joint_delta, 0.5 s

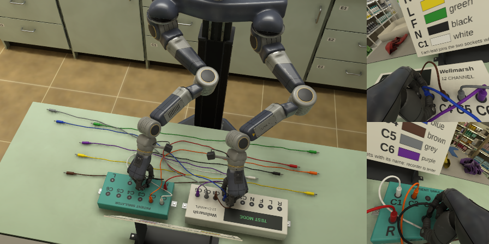R joints -43 74 91 73 -54 -49 -11, 658 -158 53, 12 21 -97, 91 -41 2, 1, tips 19 35 105, 18 57 107, 7 45 63, -10 43 56, -22 42 51. L joints 29 78 -92 70 45 -61 83, 667 145 68, 11 -22 -97, -90 -43 -1, 1, tips 19 -35 106, 19 -57 107, 6 -45 63, -10 -42 56, -22 -42 51. Torso joints 582. Base. Camera 1362 103 1427, -60 -10 -80, -18 98 1

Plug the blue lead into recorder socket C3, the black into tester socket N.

R498505499511498488493507t500494501i499505500m500500500r500500500l500500500 L504515491508519496502511t499507502i498491500m500501510r500502508l501503508 T498 B500500500
